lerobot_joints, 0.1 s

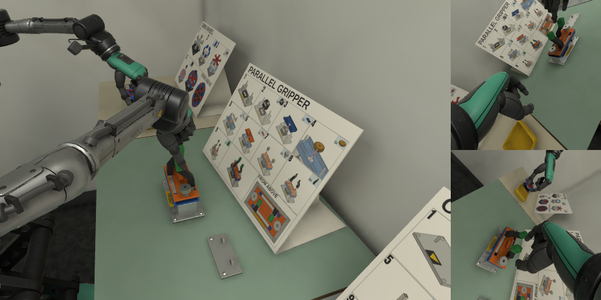R joints 114 50 -105 111 114 -41 -43, 485 -39 979, 26 9 -96, 0 100 9, 32, tips 15 14 125, 15 79 125, 6 43 74, -10 40 66, -21 39 59. L joints 85 93 -71 134 87 -58 13, 417 260 980, 1 0 -100, -87 50 0, 12, tips 15 -28 124, 15 -66 125, 6 -44 74, -10 -40 66, -22 -39 60. Torso joints 226. Base. Camera 405 -578 1342, 27 79 -55, 95 -32 2
{"right_j1.pos": 114.5, "right_j2.pos": 50.0, "right_j3.pos": -105.5, "right_j4.pos": 110.9, "right_j5.pos": 113.5, "right_j6.pos": -40.7, "right_j7.pos": -42.9, "right_grip.pos": 33, "right_thumb_x.pos": 15.1, "right_thumb_y.pos": 14.1, "right_thumb_z.pos": 124.8, "right_index_x.pos": 14.9, "right_index_y.pos": 78.7, "right_index_z.pos": 124.9, "right_middle_x.pos": 6.5, "right_middle_y.pos": 43.4, "right_middle_z.pos": 74.4, "right_ring_x.pos": -10.0, "right_ring_y.pos": 40.4, "right_ring_z.pos": 66.0, "right_little_x.pos": -21.0, "right_little_y.pos": 39.3, "right_little_z.pos": 59.4, "left_j1.pos": 85.5, "left_j2.pos": 93.4, "left_j3.pos": -70.8, "left_j4.pos": 133.7, "left_j5.pos": 86.9, "left_j6.pos": -57.6, "left_j7.pos": 12.8, "left_grip.pos": 12, "left_thumb_x.pos": 14.9, "left_thumb_y.pos": -27.8, "left_thumb_z.pos": 124.1, "left_index_x.pos": 15.1, "left_index_y.pos": -65.8, "left_index_z.pos": 125.4, "left_middle_x.pos": 6.1, "left_middle_y.pos": -43.7, "left_middle_z.pos": 74.3, "left_ring_x.pos": -9.9, "left_ring_y.pos": -40.3, "left_ring_z.pos": 66.0, "left_little_x.pos": -21.5, "left_little_y.pos": -38.7, "left_little_z.pos": 59.7, "t1.pos": 225.8, "forward.pos": 0.0, "left.pos": 0.0, "turn_left.pos": 0.0}

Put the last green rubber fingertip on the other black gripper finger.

{"right_j1.pos": 116.5, "right_j2.pos": 57.1, "right_j3.pos": -103.9, "right_j4.pos": 112.5, "right_j5.pos": 118.8, "right_j6.pos": -48.2, "right_j7.pos": -47.2, "right_grip.pos": 33, "right_thumb_x.pos": 15.2, "right_thumb_y.pos": 14.0, "right_thumb_z.pos": 124.8, "right_index_x.pos": 14.9, "right_index_y.pos": 78.7, "right_index_z.pos": 124.9, "right_middle_x.pos": 6.5, "right_middle_y.pos": 43.4, "right_middle_z.pos": 74.5, "right_ring_x.pos": -10.0, "right_ring_y.pos": 40.4, "right_ring_z.pos": 65.8, "right_little_x.pos": -21.4, "right_little_y.pos": 39.3, "right_little_z.pos": 58.7, "left_j1.pos": 85.7, "left_j2.pos": 93.4, "left_j3.pos": -70.5, "left_j4.pos": 133.8, "left_j5.pos": 87.1, "left_j6.pos": -57.9, "left_j7.pos": 12.9, "left_grip.pos": 12, "left_thumb_x.pos": 15.0, "left_thumb_y.pos": -27.5, "left_thumb_z.pos": 124.2, "left_index_x.pos": 15.2, "left_index_y.pos": -66.3, "left_index_z.pos": 125.6, "left_middle_x.pos": 6.1, "left_middle_y.pos": -43.9, "left_middle_z.pos": 74.6, "left_ring_x.pos": -10.0, "left_ring_y.pos": -40.5, "left_ring_z.pos": 65.7, "left_little_x.pos": -21.0, "left_little_y.pos": -38.8, "left_little_z.pos": 59.1, "t1.pos": 224.1, "forward.pos": 0.0, "left.pos": 0.0, "turn_left.pos": 0.0}
